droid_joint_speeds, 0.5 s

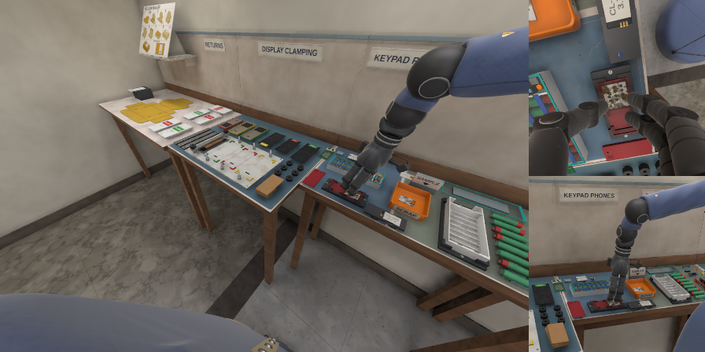R joints 123 24 -113 115 -62 22 26, 662 13 52, 2 13 -99, -92 39 3, 25, tips 0 -24 177, 15 23 178, -15 23 178. Torso joints 446. Camera 127 42 471, 64 41 -65, 53 -85 0

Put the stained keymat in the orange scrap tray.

[-0.04, 0.00, -0.01, 0.01, 0.01, -0.05, 0.00, 0.84, 0.000, 0.000, 0.000, 0.000, 0.000, 0.000, 0.000, 0.000, 0.000, 0.000]
